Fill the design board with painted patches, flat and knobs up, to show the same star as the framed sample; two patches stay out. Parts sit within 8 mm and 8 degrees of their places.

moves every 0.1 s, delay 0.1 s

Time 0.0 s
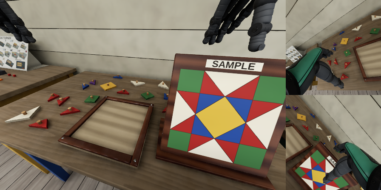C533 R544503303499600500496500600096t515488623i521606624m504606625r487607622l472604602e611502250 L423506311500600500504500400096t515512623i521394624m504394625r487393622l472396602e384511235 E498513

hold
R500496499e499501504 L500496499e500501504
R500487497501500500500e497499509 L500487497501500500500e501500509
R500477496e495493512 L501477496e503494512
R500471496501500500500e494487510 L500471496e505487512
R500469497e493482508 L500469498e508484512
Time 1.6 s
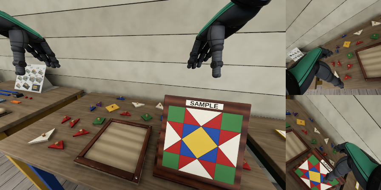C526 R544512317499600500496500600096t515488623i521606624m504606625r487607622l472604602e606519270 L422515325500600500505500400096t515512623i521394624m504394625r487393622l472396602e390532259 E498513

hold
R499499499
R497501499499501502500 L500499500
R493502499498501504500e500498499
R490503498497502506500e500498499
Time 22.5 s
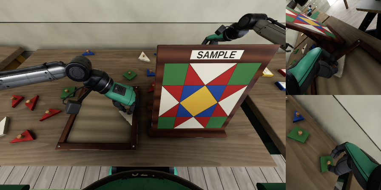C557 R595585380500600500477500597028t515525625i524568625m506568625r490540567l478539560e611537273 L487591288499600496400500509005t515466624i524447626m506443625r490458558l478459552e386538263 E500544

Lt501494499m500501500
Lt500498500i500499500
L502501499t500501500m500499500
Li500499500m500498500
Lt500501499i500498500m500497500
Lt500501499i500497500m500497500
L500499499t500505500i500493500m500494500r500500501l500500501
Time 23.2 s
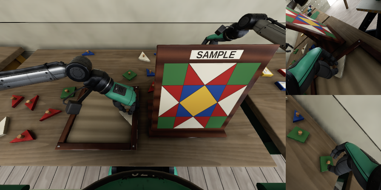C557 R595585380500600500477500597028t515525625i524568625m506568625r490540567l478539560e611537273 L487592288499600496400500509011t514469624i524446625m506441625r490458558l478459552e386538263 E500544

L500490499t501510500i501486500m500491500r500500503
L500480501t501510500i500487500r500501504l500502505
L501474507501497500500t501504500r500501504
L502476515501493500500t500498500r500500503l500500503e503488505
L506484531501486500500r500500502l500500503
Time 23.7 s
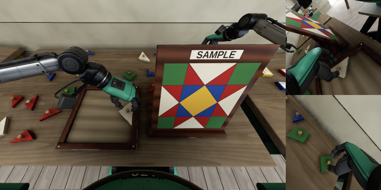C557 R595585380500600500477500597028t515525625i524568625m506568625r490540567l478539560e611537273 L487583290500600497400500505030t515477624i524431625m506432625r490459562l478461557e387535264 E500544

L508493548501479500500r500500502l501500502
L510499561501474500500r500500502l501501502
L511500568502471500500r500500502l501500501
L512499570502469500500i500501500e524495526
L512499571502468500500r500501501e527493527
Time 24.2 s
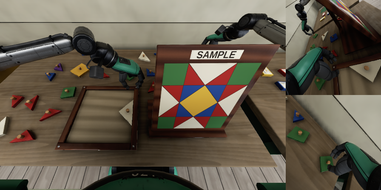C557 R595585380500600500477500597028t515525625i524568625m506568625r490540567l478539560e611537273 L492581320500600498407499463028t515475624i524431625m506432625r490459565l479461559e395534274 E500544

L512499571502468501500e532494528
L512500571502469501500e536496528
L512499571502469500500e540496527
L512500572502469500500e545497526
L512499572502468500500e552497525
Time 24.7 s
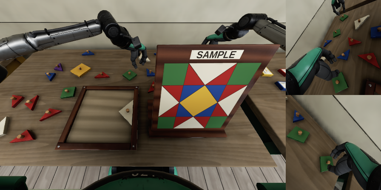C557 R595585380500600500477500597028t515525625i524568625m506568625r490540567l478539560e611537273 L498581355500600499439499421028t515475624i524432625m506432625r490460566l479461559e414531288 E500544

L512501570502469500500e559498523
L511507565502471500500e562501518
L509514557501475501500
L507519543501481501500
L505518529502487500500
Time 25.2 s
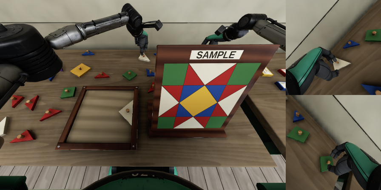C557 R595585380500600500477500597028t515525625i524568625m506568625r490540567l478539560e610537273 L503586385500600498480498402028t515475624i524432625m506432625r490460566l479461559e444533295 E500544

L502512515502493500500
hold
hold
hold
hold
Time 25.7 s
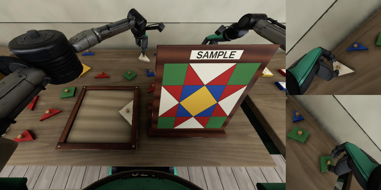C557 R595585380500600500477500597028t515525625i524568625m506568625r490540567l478539560e611537273 L504589389500600500486500401028t515475624i524432625m506432625r490460566l479461559e450534296 E500544

L499508499t500495500i500505500m500504500
L499515499
L499517499t500495500i500505500
L499512500t500496500i500505500m500504500
L499507500t500496500i500505500m500504501
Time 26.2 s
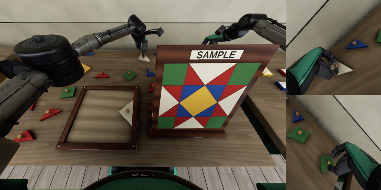C557 R595585380500600500477500597028t515525625i524568625m506568625r490540567l478539560e611537273 L503595389500600500486500401017t515469624i524438625m506436625r490460566l479461559e450537295 E500544

L500502500t500496500i500505500
Lt500496500i500505500m500505500
Lt500496500i500505500m500506500
Lt500495500i500506500m500506500
Lt500499500i500502500m500501500
